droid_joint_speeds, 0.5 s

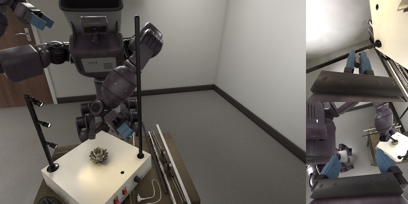R joints 95 74 11 130 -46 88 8, 448 -184 538, 3 78 -63, 100 -2 2, 94. L joints 138 36 -127 95 -136 93 26, 822 121 169, 77 58 -27, -45 18 -87, 15. Torso joints 88. Camera 1383 107 599, -87 17 -46, 20 98 0

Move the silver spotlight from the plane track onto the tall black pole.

[0.00, 0.00, 0.00, 0.00, 0.00, 0.00, 0.00, 0.00, -0.01, -0.01, -0.01, -0.03, 0.00, 0.01, -0.01, 0.86, 0.000]
